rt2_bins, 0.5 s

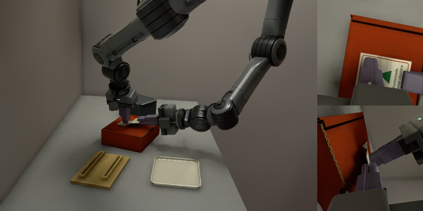R 434 13 79, 98 -2 -21, 21 0 98, 0. L 497 4 74, -1 -42 -91, -100 2 0, 0. Base. Camera 71 1015 475, 28 -91 -30, -95 -31 6

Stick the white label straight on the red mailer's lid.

0 129 128 128 128 128 127 216 128 128 128 128 128 128 255 128 128 128
